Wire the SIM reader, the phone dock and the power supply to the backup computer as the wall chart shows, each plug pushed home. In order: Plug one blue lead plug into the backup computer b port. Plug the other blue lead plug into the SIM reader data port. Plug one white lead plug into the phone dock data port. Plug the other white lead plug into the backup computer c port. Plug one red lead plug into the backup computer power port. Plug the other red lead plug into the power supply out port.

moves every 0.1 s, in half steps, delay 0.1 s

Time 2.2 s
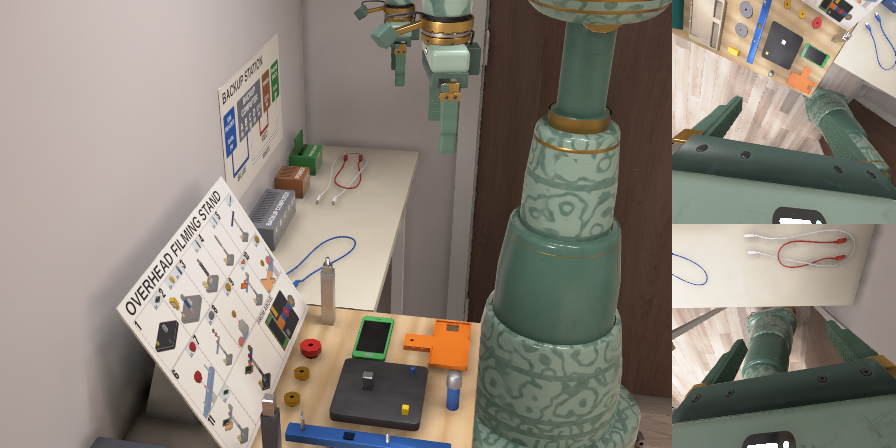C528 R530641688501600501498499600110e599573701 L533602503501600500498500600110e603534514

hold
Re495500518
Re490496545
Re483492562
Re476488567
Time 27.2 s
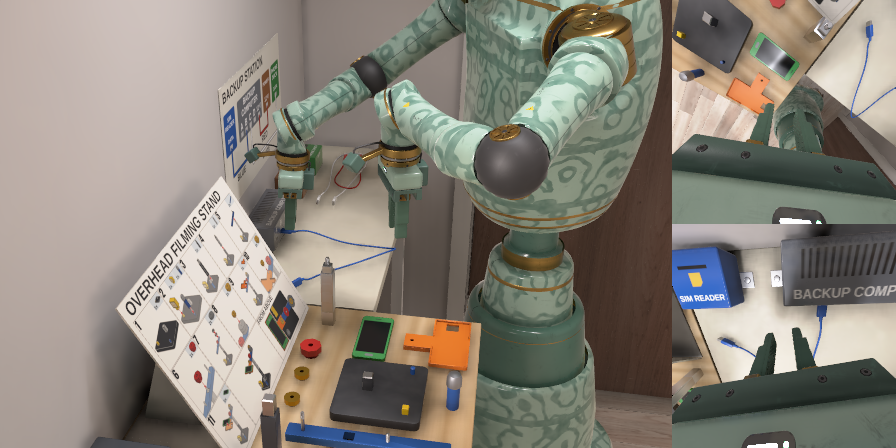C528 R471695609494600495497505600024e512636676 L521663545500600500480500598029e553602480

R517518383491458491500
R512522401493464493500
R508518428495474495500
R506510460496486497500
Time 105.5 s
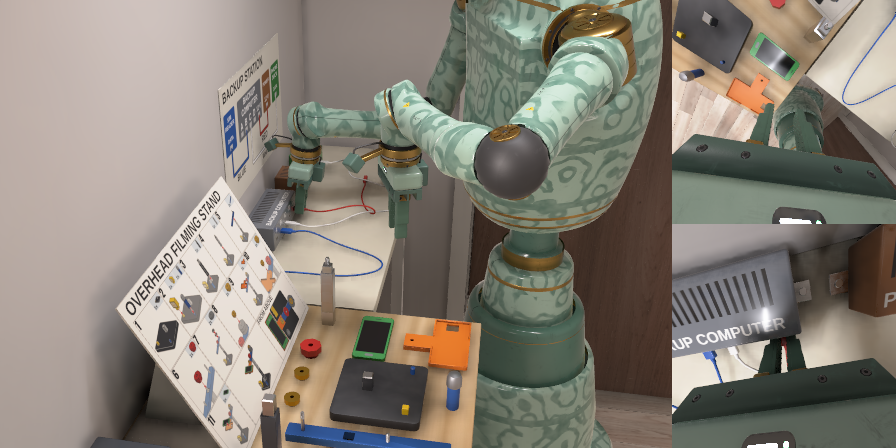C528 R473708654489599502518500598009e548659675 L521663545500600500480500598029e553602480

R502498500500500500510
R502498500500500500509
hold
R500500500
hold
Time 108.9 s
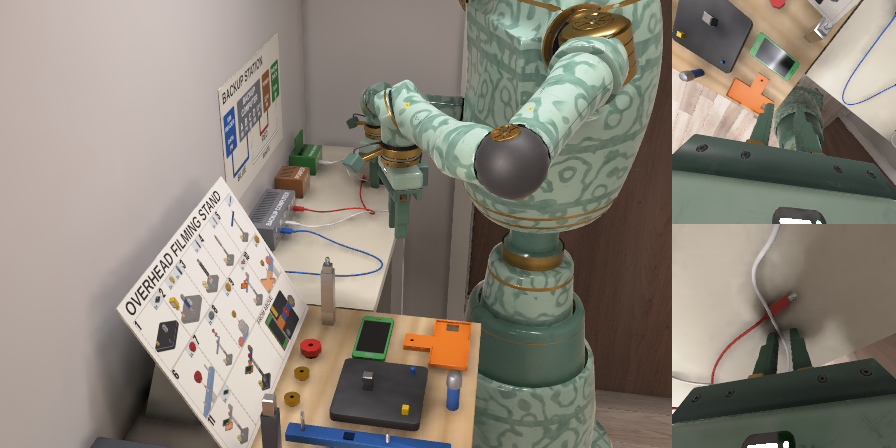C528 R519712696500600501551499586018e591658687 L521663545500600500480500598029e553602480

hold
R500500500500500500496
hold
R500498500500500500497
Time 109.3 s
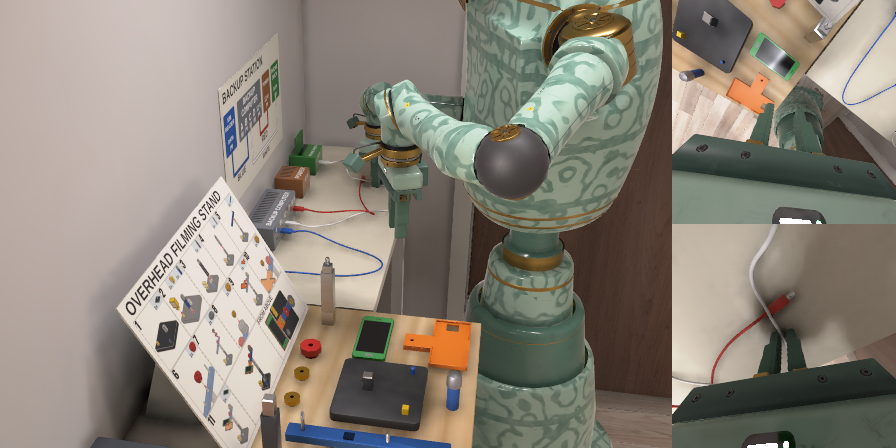C528 R519712696500600501551499586010e591658687 L521663545500600500480500598029e553602480

hold
R500500500500500502497
R500500500
hold
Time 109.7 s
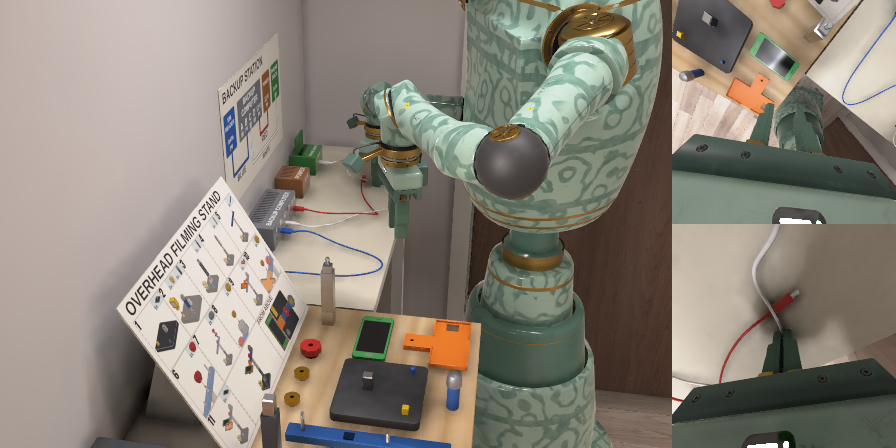C528 R519712696500600501551500586002e591658687 L521663545500600500480500598029e553602480

hold
R502494500
R502488502500500500506
R503476508
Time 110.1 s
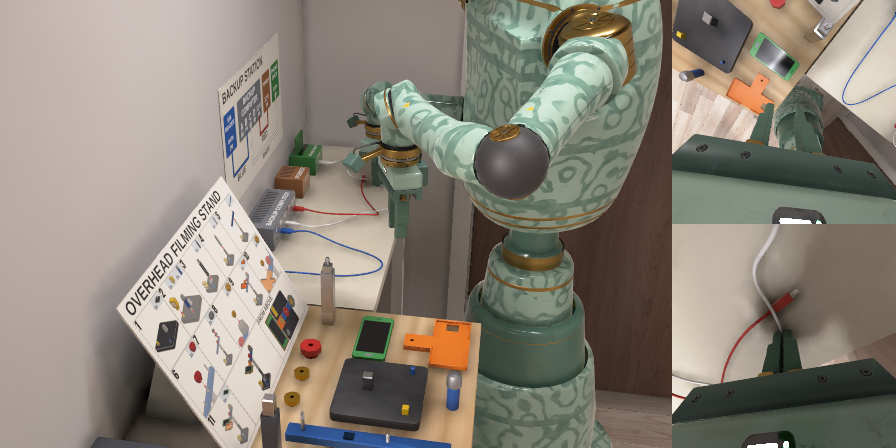C528 R519711696500600501551500586002e591658687 L521663545500600500480500598029e553602480

R503464519
R509462536500504498500e500496514
R512468554500506498500e501492520
R514484569500508500500e505488525
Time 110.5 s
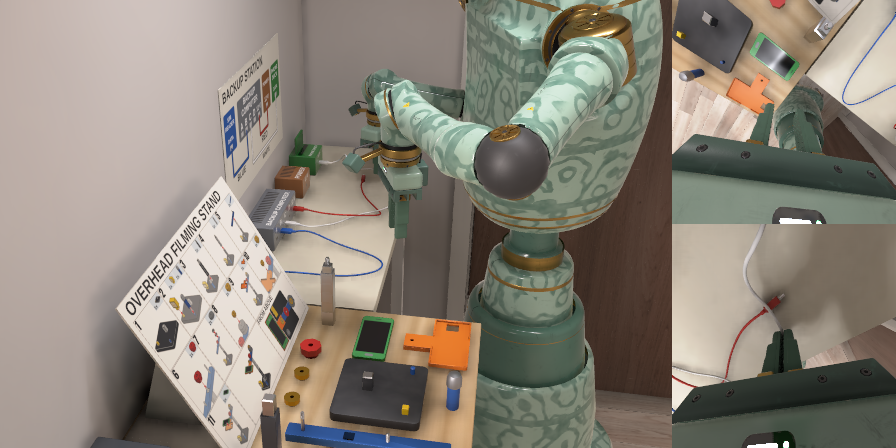C528 R520704701500600500553500585003e591657689 L521663545500600500480500598029e553602480

R515502577500512500500e505488525
R514520569500514500500
R510530556500512500500
R507530539502510500500
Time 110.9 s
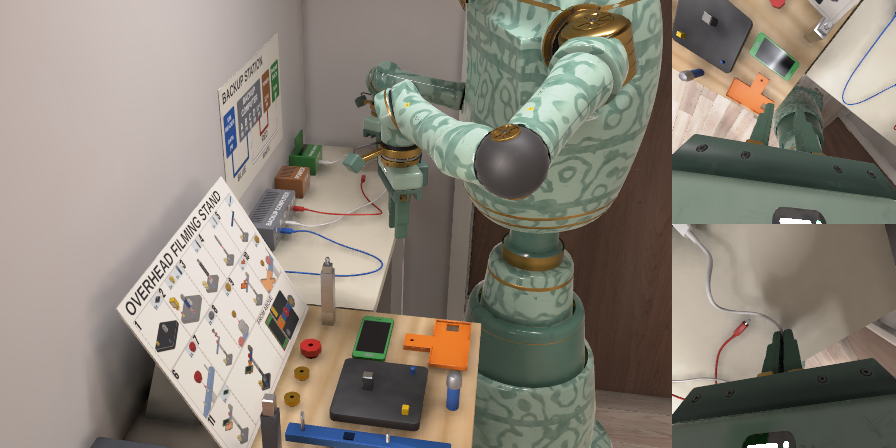C528 R523706715500600500559500581003e592655693 L521663545500600500480500598029e553602480

R505522525502508500500
R504512513
hold
hold
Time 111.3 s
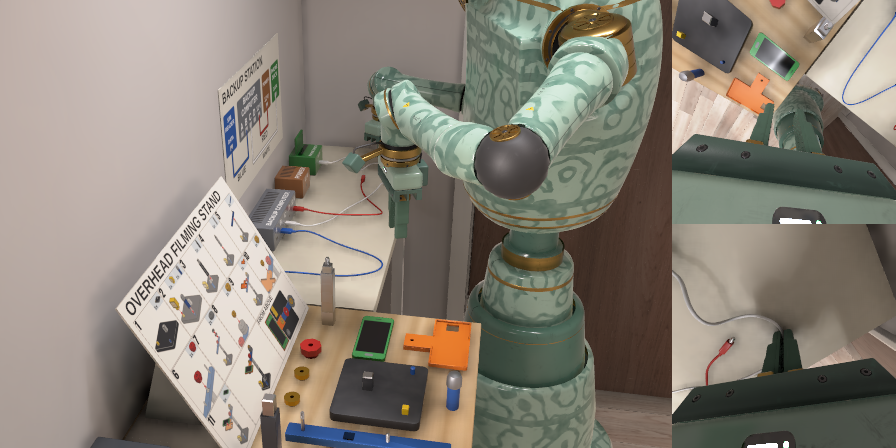C528 R524710720500600500563499578003e592655694 L521663545500600500480500598029e553602480

hold
R500500500500500500540
R500500500500500500540
R500498500500500500522
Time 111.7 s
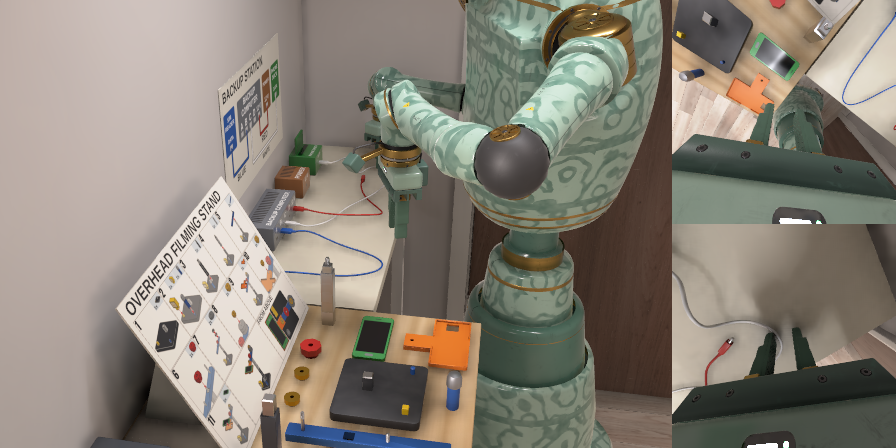C528 R524710720500600501563499578039e592655694 L521663545500600500480500598029e553602480

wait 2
R500500500
hold
R500498500
R500494500
R500482500
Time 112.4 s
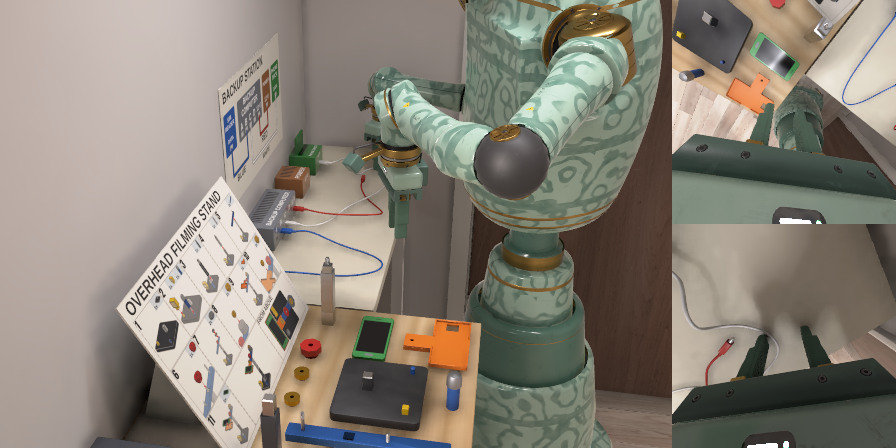C528 R524710720500600501563499578046e592655694 L521663545500600500480500598029e553602480

R500470500
R500460500
R500456500
R500464500
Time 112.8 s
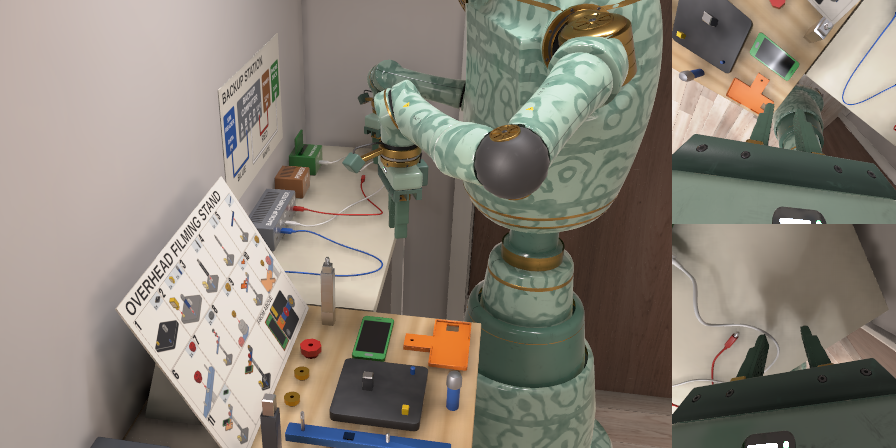C528 R524704720500600501563499578046e592654695 L521663545500600500480500598029e553602480

R500476500e499498504
R500488500
hold
hold
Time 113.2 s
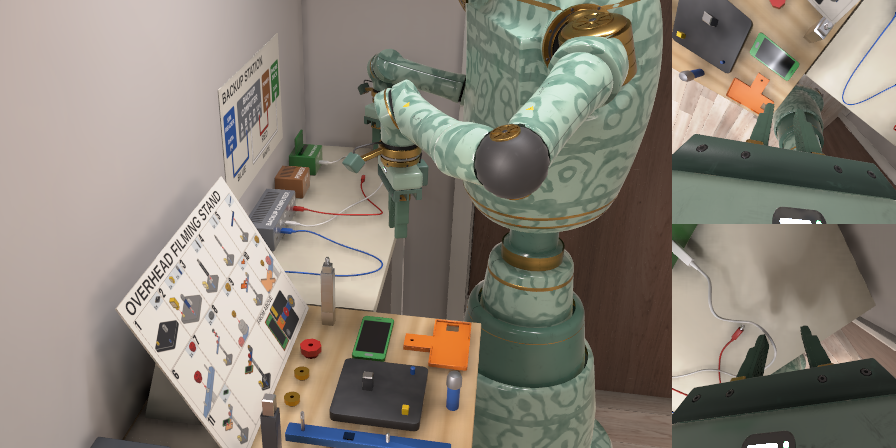C528 R524699720500600501563499578046e592653697 L521663545500600500480500598029e553602480

R500498500500500500479
R500488500
R499478496500504500500
R490470484500516500500
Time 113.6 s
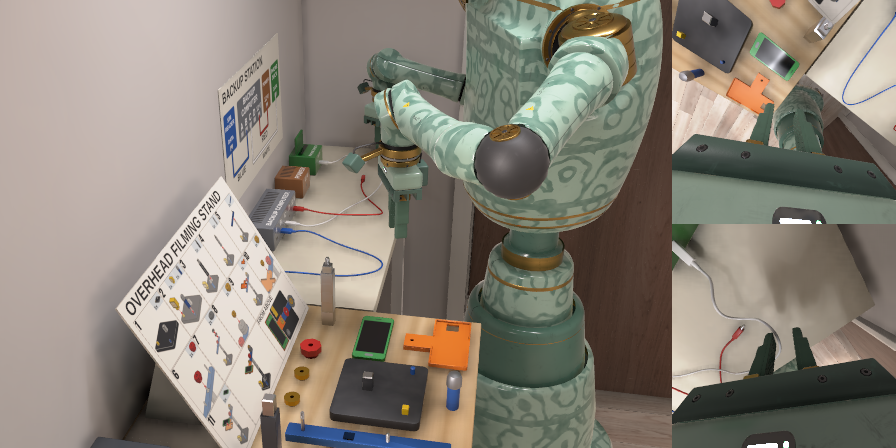C528 R524698720500600501563499578025e592653697 L521663545500600500480500598029e553602480

R480470471498530500500
R466484455498546500500e470512496
R458500441500560500500e461522478
R456518437500568500500e459528462
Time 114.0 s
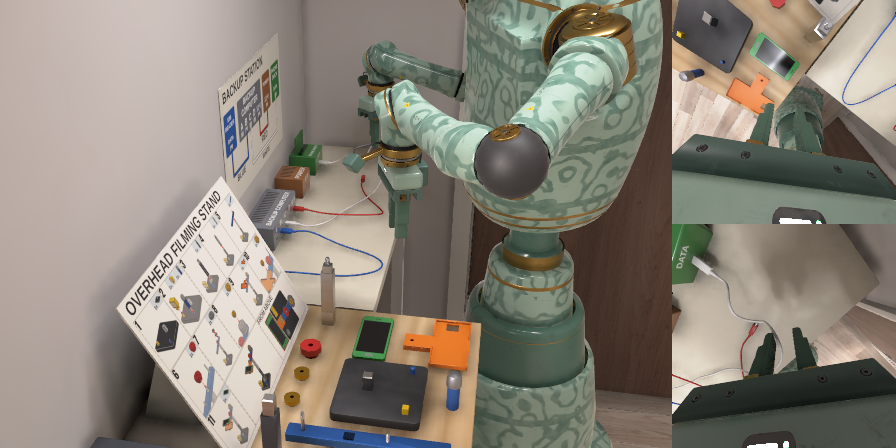C528 R520693714500600500577500564025e589653699 L521663545500600500480500598029e553602480

R462530442500566500500
R472530456498550500500
R482522471500534502500
R492512487
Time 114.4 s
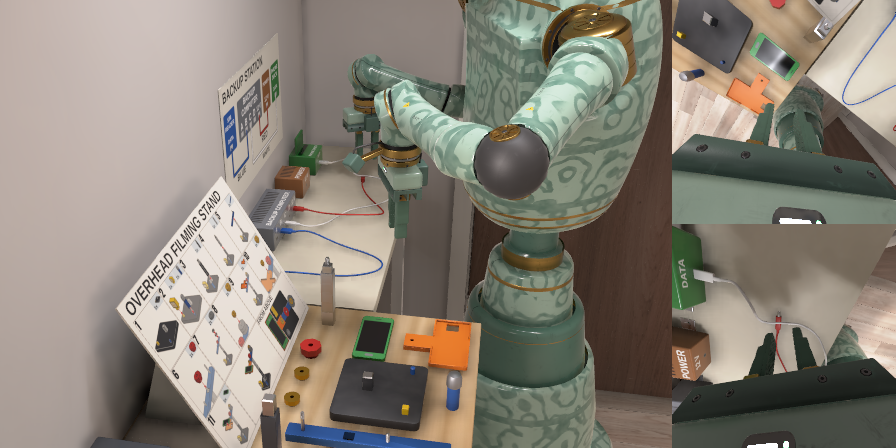C528 R512698703501600500597499525025e581658691 L521663545500600500480500598029e553602480

R497504493500506502500
hold
hold
R498522488512498502500
